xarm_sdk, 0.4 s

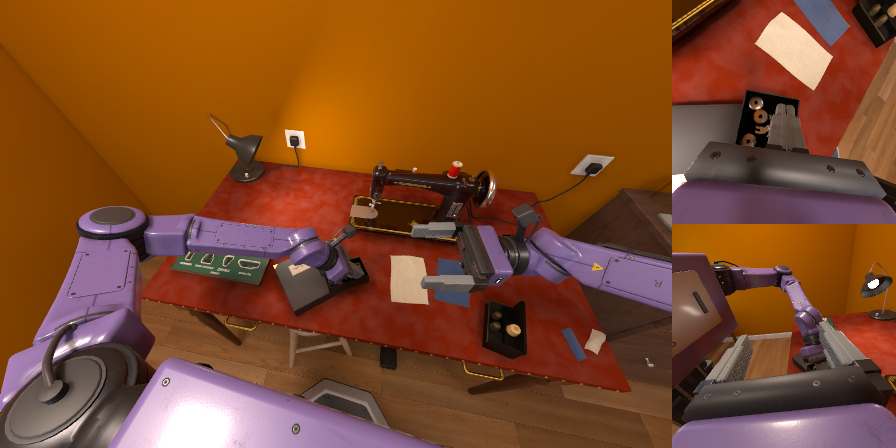R 382 -72 332, -21 97 -7, 98 22 1, 94. L 450 44 80, 24 -59 -77, -83 -54 15, 0. Base. Camera 124 20 695, 61 16 -78, 26 -97 0
right.set_servo_cartesian([381.9, -71.9, 332.1, 174.8, -86.0, 107.6])
right.set_gripper_position(850)
left.set_servo_cartesian([450.3, 44.5, 80.4, 169.3, -38.4, -50.5])
left.set_gripper_position(0)
base.move(0.0, 0.0, 0.0)

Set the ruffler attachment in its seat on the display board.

right.set_servo_cartesian([381.9, -71.8, 332.1, 174.5, -85.9, 108.0])
left.set_servo_cartesian([453.3, 47.5, 107.7, 169.3, -38.4, -50.4])
base.move(0.1, 0.0, 0.0)
